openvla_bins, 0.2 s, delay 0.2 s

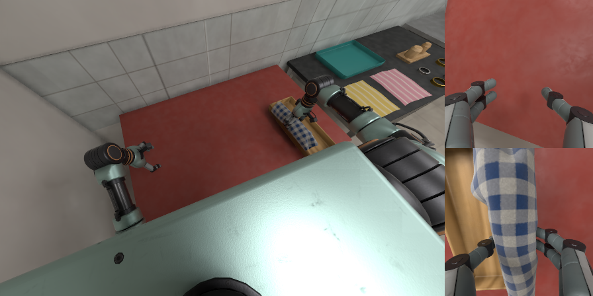R 364 -125 767, 0 46 89, -91 37 -19, 55, tips 0 -41 146, 12 30 147, -12 31 147. L -310 41 670, 16 7 99, 51 85 -14, 74, tips 0 46 146, 12 -45 147, -12 -45 147. Base. Camera 743, 0 -45 -89

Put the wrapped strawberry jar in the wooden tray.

147 123 143 130 128 128 81 128 128 128 128 128 128 128 128 128 128 128 128 128 128 128 151 128 128 128 128 128 128 128 128 128 128 128 128
